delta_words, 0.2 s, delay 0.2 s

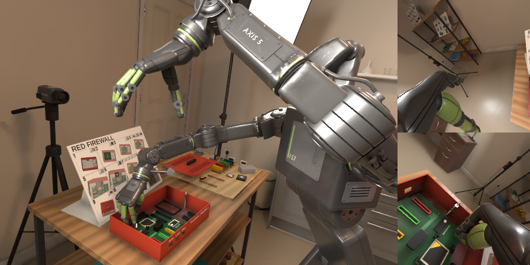R -170 517 724, 0 100 -1, -38 -1 -93, 0, tips 14 41 123, 23 46 124, 6 49 124, -10 42 59, -22 41 54. L -85 89 478, 0 100 0, 97 0 24, 96, tips 15 12 123, 21 -106 124, 4 -106 125, -13 -107 122, -28 -104 102. Base. Camera 568, 3 25 97, 99 -11 0

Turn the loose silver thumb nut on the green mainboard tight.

R right 3 down 8 cw 32 tipright 1t502511497i499500499m500498500r499501497l500501498 L down 1 near 1 tipaway 0 B500500500
